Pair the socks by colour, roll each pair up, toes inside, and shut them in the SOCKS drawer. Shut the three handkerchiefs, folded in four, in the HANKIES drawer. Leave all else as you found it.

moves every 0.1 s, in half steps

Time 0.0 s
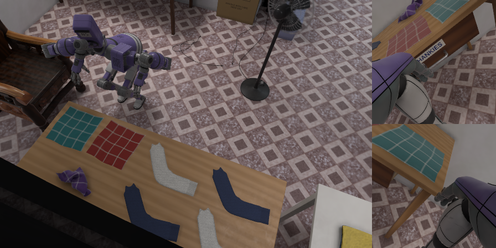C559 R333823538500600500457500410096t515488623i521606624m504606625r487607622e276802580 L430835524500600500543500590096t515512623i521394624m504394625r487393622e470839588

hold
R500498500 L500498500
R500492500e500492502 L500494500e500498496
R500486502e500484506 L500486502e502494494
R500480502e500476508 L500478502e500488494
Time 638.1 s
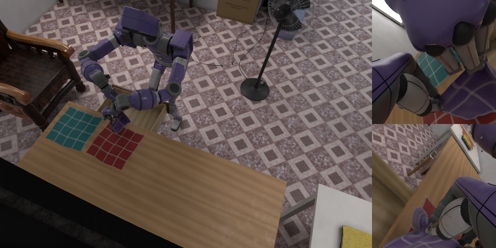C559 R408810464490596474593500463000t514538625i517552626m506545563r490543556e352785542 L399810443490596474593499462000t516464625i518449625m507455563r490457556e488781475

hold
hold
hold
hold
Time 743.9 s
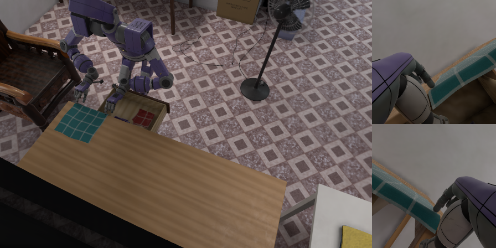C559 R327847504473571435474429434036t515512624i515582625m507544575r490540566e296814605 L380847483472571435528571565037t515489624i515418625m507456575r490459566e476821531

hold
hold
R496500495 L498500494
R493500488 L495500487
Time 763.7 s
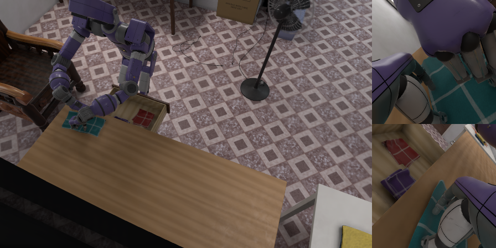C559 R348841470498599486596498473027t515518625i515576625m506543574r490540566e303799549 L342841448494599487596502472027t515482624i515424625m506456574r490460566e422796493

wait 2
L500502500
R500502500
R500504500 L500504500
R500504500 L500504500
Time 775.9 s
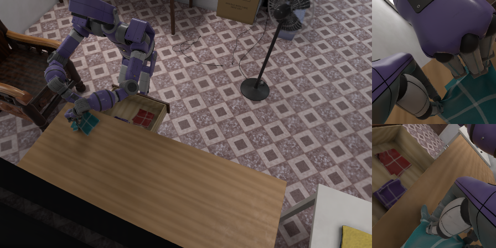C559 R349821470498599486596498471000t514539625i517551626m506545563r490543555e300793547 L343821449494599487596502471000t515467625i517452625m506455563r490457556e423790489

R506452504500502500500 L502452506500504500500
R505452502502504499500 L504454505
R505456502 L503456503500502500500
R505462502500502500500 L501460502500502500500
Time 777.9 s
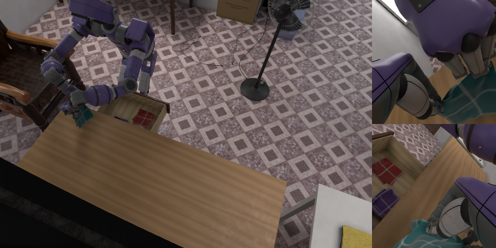C559 R351806471498599486594497467000t514539625i517551626m506545563r490543555e299787544 L344806450494599488595502468000t515467625i517452625m506455563r490457556e423784487

hold
hold
hold
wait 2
B499502500
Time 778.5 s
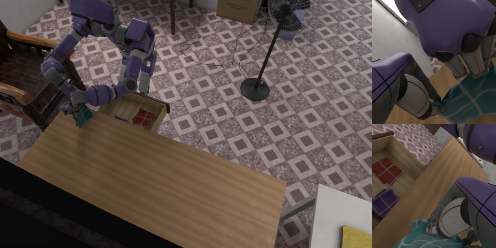C559 R351806471498599486594497467000t514539625i517551626m506545563r490543555e299787544 L344806450494599488595502468000t515467625i517452625m506455563r490457556e423784487

B498506500
B495511500
B493516500
B491521500
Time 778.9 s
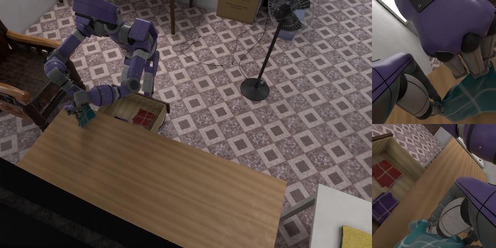C559 R357806472498599486594497467000t514539625i517551626m506545563r490543555e304787544 L350806450494599488595502468000t515467625i517452625m506455563r490457556e427784487

B489526500
B487529500
B486532500
B486534499
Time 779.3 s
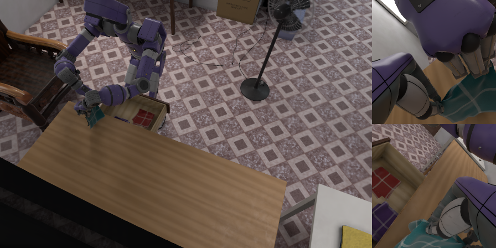C559 R372806472498599486594497467000t514539625i517551626m506545563r490543555e317787544 L364806450494599488595502468000t515467625i517452625m506455563r490457556e441784487

B485535499
B484536500
B484536500
B485534500
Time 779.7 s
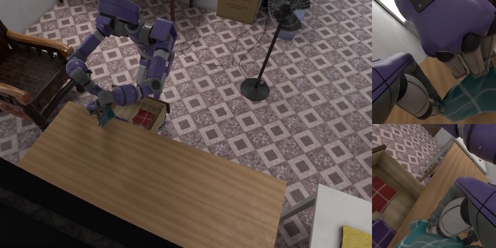C559 R389806472498599486594497467000t514539625i517551626m506545563r490543555e334787545 L381806451494599488595502467000t515467625i517452625m506455563r490457556e458784487

B487531500
B488529500
B489525499
B491521500
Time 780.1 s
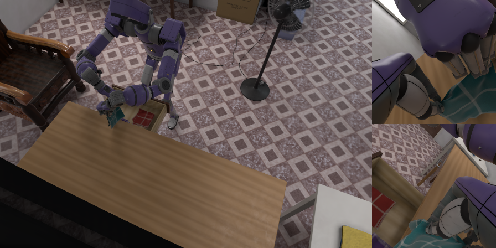C559 R402806472498599486594497467000t514539625i517551626m506545563r490543555e348787545 L395806451494599488594502467000t515467625i517452625m506455563r490457556e472784487

B493516500
B495511500
B498506500
hold
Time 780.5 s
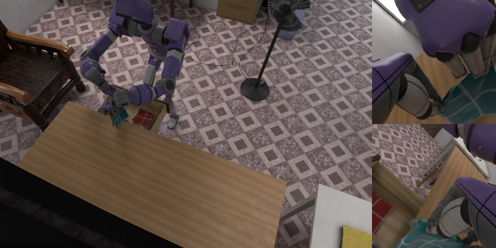C559 R407806472498599486594497467000t514539625i517551626m506545563r490543555e354787545 L399806451494599488595502467000t515467625i517452625m506455563r490457556e478784487

hold
hold
hold
hold
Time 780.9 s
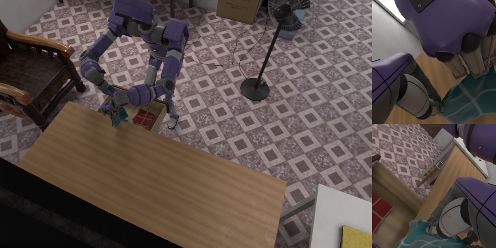C559 R406806472498599486594497467000t514539625i517551626m506545563r490543555e354787545 L399806451494599488595502467000t515467625i517452625m506455563r490457556e478784487

hold
hold
hold
R508500509 L508500509
R519500518499500498500 L519500518499502498500
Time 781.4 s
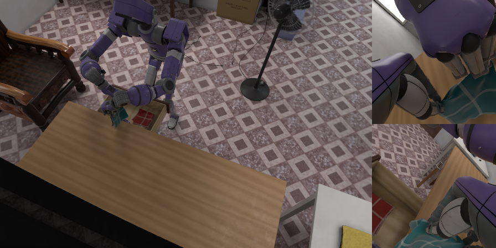C559 R407806473498599486594497467000t514539625i517551626m506545563r490543555e354787545 L399806451494599488594502467000t515467625i517452625m506455563r490457556e479784487

R529500527498502496500 L529502527500502496500
R536502535500502494500 L534502535500502494500
R543504540500502494500 L539504542500502494500
R547504543500502494500 L543506545499502492500
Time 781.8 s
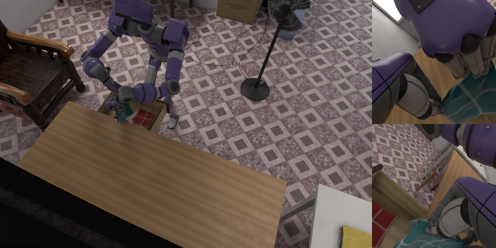C559 R415806480501599485594493466000t514539625i517551626m506545563r490543555e353791548 L407806459497599487594498466000t515467625i517452625m506455563r490457556e487789488

R545508544499502492500 L545508544499502492500
R544510542499502492500 L544508542499504492500
R543510540499502492500 L540510539499504492500
R543514540500502489500 L541514541500502489500
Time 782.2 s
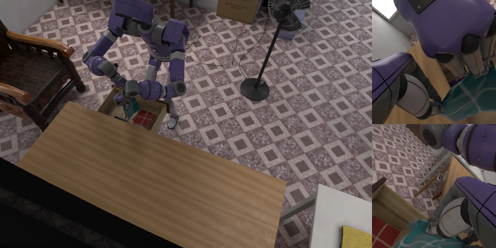C559 R425808489507598484593488464000t514539625i517551626m506545563r490543555e353796552 L417808468503599485593492464000t515467625i517452625m506455563r490457556e496793489

R545522540499500487500 L544522542501502487500
R546530541498500486500 L544532542500502485500
R540538538497502484500 L540540538498502486500
R532544530497502484500 L530544531498500486500
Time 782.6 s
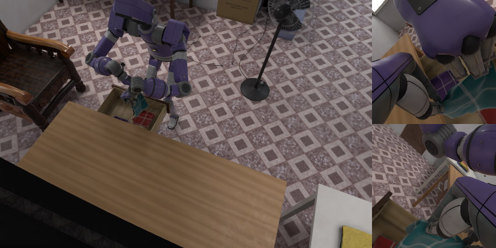C559 R435814498517597482590477463000t515539625i517551626m506545563r490543555e355804558 L426815477513598483591482463000t515467625i517452625m506455563r490457556e503796492

R520550522498500486500 L520548522498500486500
R510552513497500488500 L509550511498502486500
R505556507497500488500 L504556505497500488500
R502562506497500488500 L502560506498500490500
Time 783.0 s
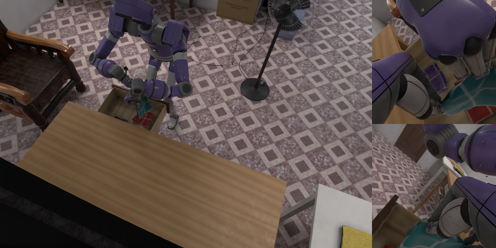C559 R438826501526594480587468464000t515539625i517551626m506545563r490543555e356812568 L430826480523596482589472464000t515467625i517452625m506455563r490457556e505800494

R502562504498500490500 L502560504498500490500
R501556502497500493500 L501556502498500490500
R500548500498500494500 L501548502
R500534500498500494500 L500532500498500496500
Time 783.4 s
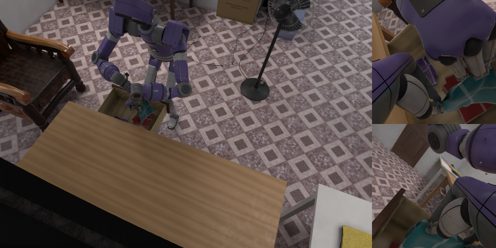C559 R439838502532592479585462464000t515539625i517551626m506545563r490543555e357816575 L430838481529594481587466464000t515467625i517452625m506455563r490457556e504803496

R501518502 L500518500
hold
hold
hold
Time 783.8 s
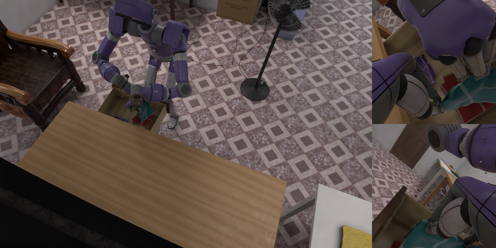C559 R439840502534592478585460465000t515539625i517551626m506545563r490543555e358817577 L430840481530593480586465464000t515467625i517452625m506455563r490457556e504804497

hold
hold
hold
hold
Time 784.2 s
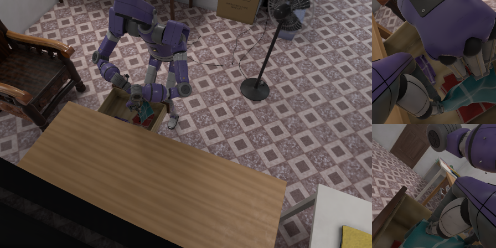C559 R439840502534592478585460465000t515539625i517551626m506545563r490543555e358817577 L430840481530593480587465464000t515467625i517452625m506455563r490457556e504804497

hold
R494504502 L494504502
R489508505 L490508507
R482514510502498499500 L482512510
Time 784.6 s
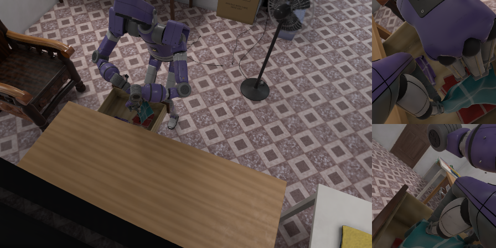C559 R437841502534592478585460465000t515539625i517551626m506545563r490543555e357817578 L429841482530593480586465464000t515467625i517452625m506455563r490457556e503805497

R479518513 L479516511
R476520515502500499500 L475520513502500499500
R474522515502500499500 L474522515
R471524514503498501500 L472524516
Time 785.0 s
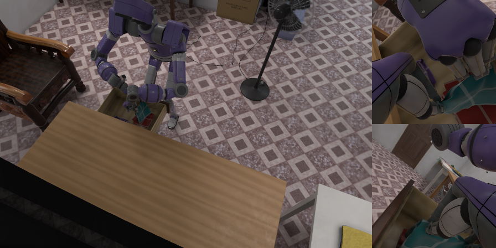C559 R432846506534592480585460465000t514539625i517551625m506545563r490543555e354816583 L423846485530593481586465464000t515467625i517452625m506455563r490457556e499807498

R473524514 L471524514501498502500
R473526514503500503500 L473524514502498504500
R473526514504500505500 L474526515502500506500
R474526515 L476526515504500505500
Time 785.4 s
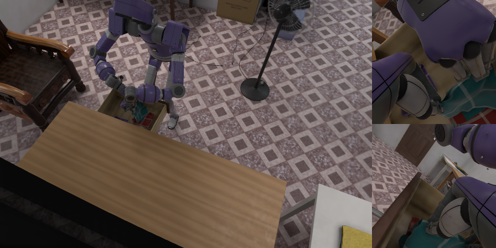C559 R426852509532593482586463465000t514539625i517551625m506545563r490543555e352815587 L417852488528594483587468464000t515467625i517452625m506455563r490457556e494809500

R475524513502500504500 L475524513504500505500
R475526513502500506500 L475526513502500506500
R475526513504500505500 L475526513502500506500
R475526513504500505500 L473526514502500506500
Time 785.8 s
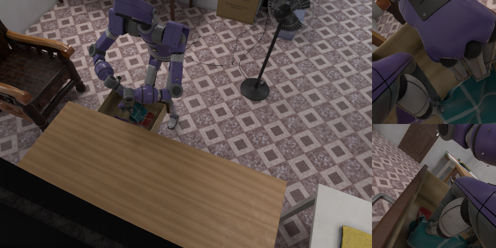C559 R420857512529594484587467464000t514539625i517551626m506545563r490543555e350814590 L412857491525596486589471463000t515467625i517452625m506455563r490457556e491812503

R473526514505500507500 L473524514502500506500
R473524514506498508500 L473524514503500507500
R473524514504498509500 L475526513504500509500
R473524514504500509500 L475524513505500511500
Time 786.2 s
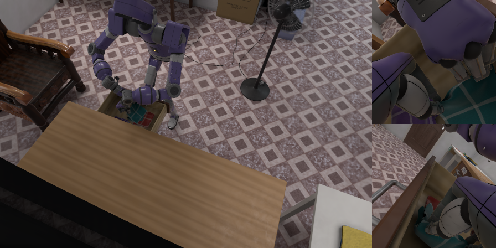C559 R414863515524596487589473464000t514539625i517551626m506545563r490543555e349812592 L405863494519597488590478463000t515467625i517452625m506455563r490457556e488815505

R473524514507500510500 L473522514507500510500
R473524514507500510500 L473524514507500510500
R471522514505500511500 L472522512505500511500
R471518514507500512500 L471518512505500513500
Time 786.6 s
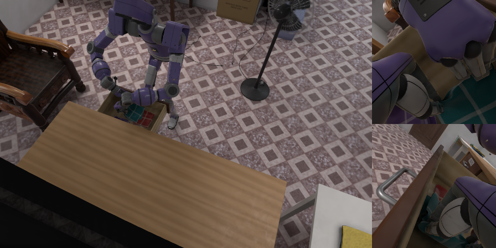C559 R407868518516598491591482462000t514539625i517551626m506545563r490543555e347811594 L399868497512599493591487462000t515467625i517452625m506455563r490457556e485817509

R471516514507500512500 L471514514507500512500
R471514514508500514500 L471514514508500514500
R469512513508500514500 L469512515506498515500
R471508512506500515500e486484497 L469510515506498515500
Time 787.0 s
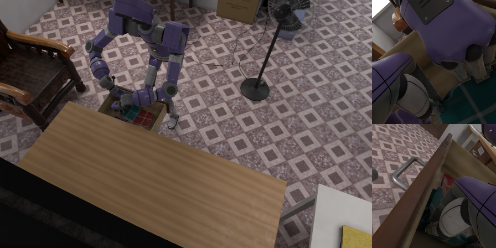C559 R400871521506600497592494462000t514539625i517551626m506545563r490543555e345809594 L392871501501600498593498462000t515467625i517452625m506455563r490457556e483819512

R473506514505500513500 L474508511505500513500
R481506510506500508500 L480504509504500509500
R485504506505500507500 L483504507503500507500
R493502503 L493502503
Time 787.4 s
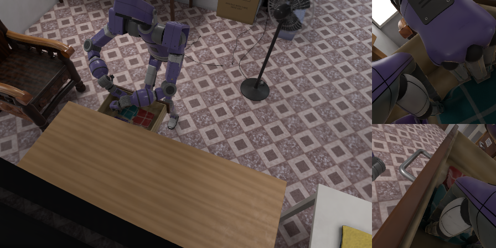C559 R396872523499600501592501462000t514539625i517551626m506545563r490543555e343806594 L387872502495600501592505462000t515467625i517452625m506455563r490457556e480821514

R498500501501500502500
hold
hold
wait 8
R498502501501500502500 L498502501503500501500
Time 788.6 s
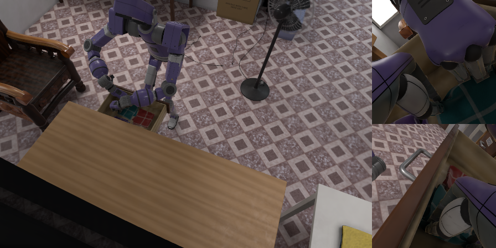C559 R396872523499600501592501462000t514539625i517551626m506545563r490543555e343806594 L388872503495600501592505462000t515467625i517452625m506455563r490457556e480821514

R496506502 L496506500503500503500
R496506500501498502500 L494506500
R496506500502498504500 L494506500502500504500
R496506500 L496506500
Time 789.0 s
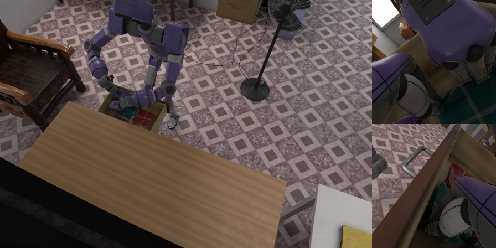C559 R395873523497600502593503462000t514539625i517551626m506545563r490543555e344806594 L386873503493600503592508462000t515467625i517452625m506455563r490457556e480821515

R496506500502500504500 L497506499502502504500
hold
L498502501
hold
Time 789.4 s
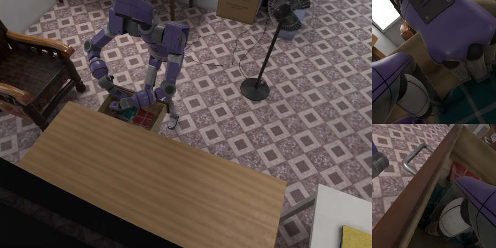C559 R395874523495600502593505462000t514539625i517551626m506545563r490543555e344807593 L386874503491600504592510462000t515467625i517452625m506455563r490457556e479821515

L500500500
hold
Rt502510496i501492497m500499503r500499502 Lt501489496i501506497m500501502r500501502
Rt501497499i499505500m500498507r500499505 Lt500499498i499492500m500501506r500503506
R498500501t501489499i498515500m500499507r500498509 L500500500499498498500t500506499i498481501m500502508r500502506
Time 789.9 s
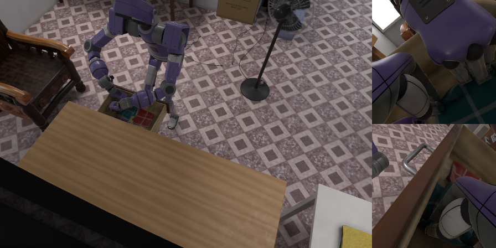C559 R394874523495600502593505462000t514536625i517551626m506543568r490542559e344807593 L386874503491600504592510462000t515466624i517448625m506456567r490459560e479821515

R498500501498502501500t501489499i498519500m500500506r500498508 Lt500508500i498482500m500501508r500502507
Rm500500506r500499505 Lm500501504r500501505
Rt500496500i500506499m500499503 Li499497500m500500502
R500500500t500499500i500499500m500500502 Lt500501500m500499502
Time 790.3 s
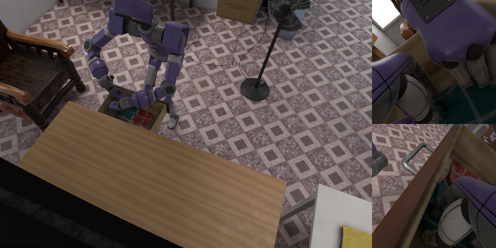C559 R394874523495600502592505462014t515526624i515568625m506543574r490540566e343806594 L386874503492600503592509462013t515473624i515432625m506457573r490460565e479821515

R498500501499500498500i500499500
Rt500501500i500499500 Li500501500
hold
hold
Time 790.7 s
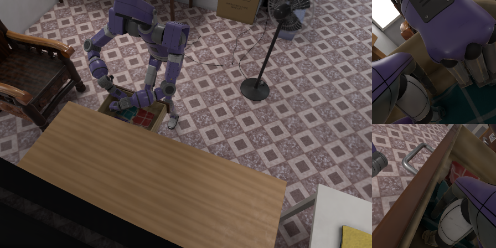C559 R394874523496600501592504461013t515527624i515567625m506543574r490540566e343806594 L386874503492600504592509462014t515474624i515433625m506456574r490460566e479821515

R502486499 L499486498
R502470499 L500470500
R501456497 L502456499
R500446496 L504446498
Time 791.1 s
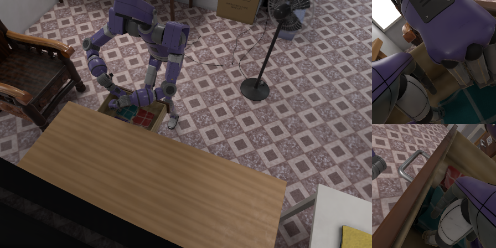C559 R394866523496600501592504462013t515527624i515567625m506543574r490540566e342804594 L386866502492600503592509462014t515474624i515433625m506456574r490460566e480820514

R498440496499502498500 L509438496500494500500
R497442499498506496500 L517438493498490501500
R495442498498508496500 L528436488498488501500
R495444498498508494500 L538438482497488499500e541486478
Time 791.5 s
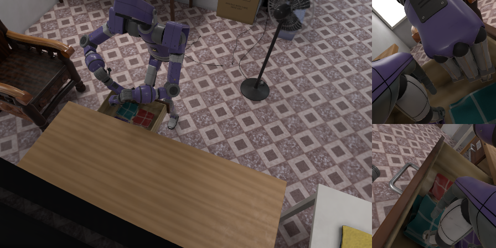C559 R394853523498600500590502457013t515527624i515567625m506543574r490540566e339800595 L391852500491600501595509469014t515474624i515433625m506456574r490460566e486819510

R493446499500508494500 L549442477497488499500
R492452501500508494500 L557446476498488501500
R492456501498508494500 L563452474498488501500
R491462504498508494500 L561458474498488501500
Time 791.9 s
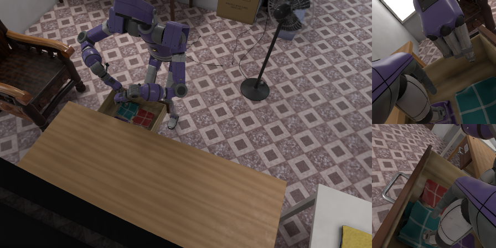C559 R392843523503600498588497452013t515527624i515567625m506543574r490540566e336794598 L404841495490600498597509478014t515474624i515433625m506456574r490460566e497816507

R491468504498510494500 L559466475498484501500
R491476504498512494500 L559472475499482503500
R489480505496514495500 L559476475500480504500
R486480508496516495500 L559478475502478504500
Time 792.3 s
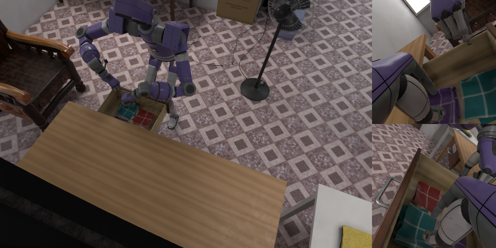C559 R390837524506600495582492444013t515527624i515567625m506543574r490540566e334790603 L417834489488599496599512493014t515474624i515433625m506456574r490460566e511814507

R484480509494516496500 L559478475502478506500
R482482510493516494500 L561480474500478506500
R481484510495518493500 L565482475500476506500
R479484511496518495500 L565482475500476506500
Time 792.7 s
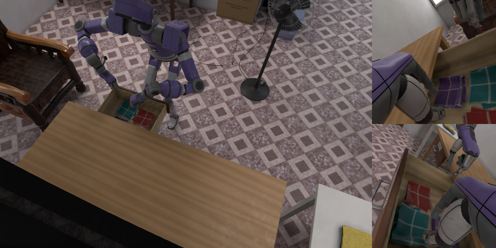C559 R386833526509599490574486434013t515527624i515567625m506543574r490540566e332782610 L431830483484599494598516511014t515474624i515433625m506456574r490460566e525812511

R477484512496518495500 L567484474500478506500
R476486515496518495500 L569486473502478504500
R472488516494518496500 L573486471502476504500
R472490516493518494500 L571488472500478506500
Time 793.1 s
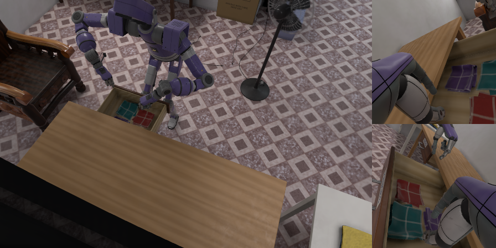C559 R380830529511598484563481425013t515527624i515567625m506543574r490540566e331770618 L446826477481598492594520527014t515474624i515433625m506456574r490460566e539806517

R470492517495518493500 L575490473500478506500
R471494519496516495500 L573494473500478506500e557466541
R473496518496516495500 L569496473500478504500
R474498515496514495500 L562498476502480504500
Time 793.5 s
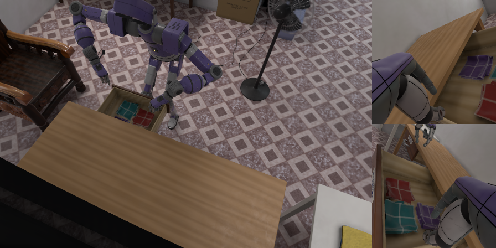C559 R374828532513597480552476418013t515527624i515567625m506543574r490540566e331755622 L461825471478597488587525542014t515474624i515433625m506456574r490460566e552798526

R478500514497510497500 L551498481502484504500
R484500509497508499500 L537500484499490503500
R492500506 L518500492500494500500
L506500498
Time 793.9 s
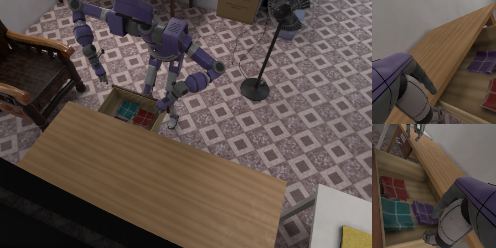C559 R371828534513597477548474416013t515527624i515567625m506543574r490540566e332750624 L468825469477597487584526549014t515474624i515433625m506456574r490460566e557794531

hold
hold
Lt504498501i500496501m500500501
Lt527486498i499475500m499499514r500501507
Lt546467486i503450491m497470546r498492533
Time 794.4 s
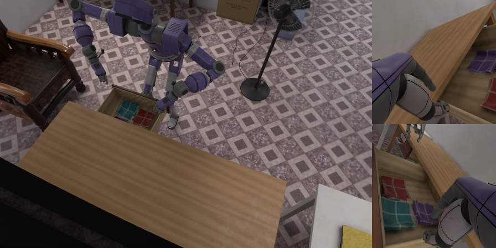C559 R371828534513597477548474416013t515527624i515567625m506543574r490540566e332750624 L468825469478597487584525549014t533466624i514417626m506457585r490461571e557794530

Lt545450469i506440479m495418543r495451553
Lt520443458i511454476m497400512r491407531
Lt493452462m501428484r492410499
Lt490475479i505492492r499449481
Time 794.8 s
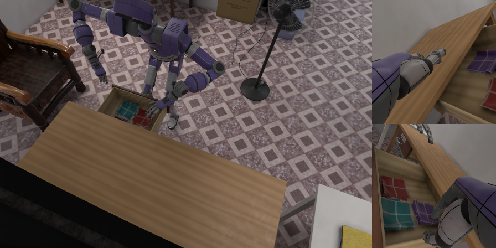C559 R371828534513597477548474416013t515527624i515567625m506543574r490540566e332750624 L468825469478597487584525549028t563401577i525361602m503355610r481367609e557794530

Lt494494496i502499499m502494495
Lt498505507i502507507m501525515r502507504
Lt493512514i503514512m501579512r504554518
Lt484517516i502524517m501602472r506594491
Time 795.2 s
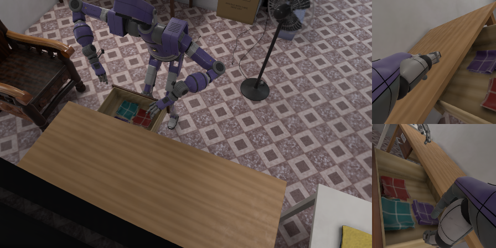C559 R371828534513597477548474416013t515527624i515567625m506543574r490540566e332750624 L468825469478597488584525549000t555407586i528371611m505412625r485398620e557794530

Lt475515512i502519512m501573444r506585451
Lt481511505i501513507m501526451r502543444
Lt489504500i500507503
Lt498503499m500500493
